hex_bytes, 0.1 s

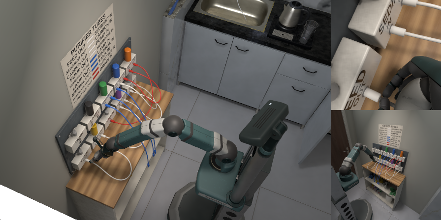R -314 1622 823, -73 53 -43, 19 76 62, 0, tips 17 37 106, 19 54 106, 7 44 67. Base. Camera 2517, 5 80 60, 100 -6 0

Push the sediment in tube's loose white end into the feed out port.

7FA7FF7907F57E37DEEEC7FD7F0802800800800800800800800800800
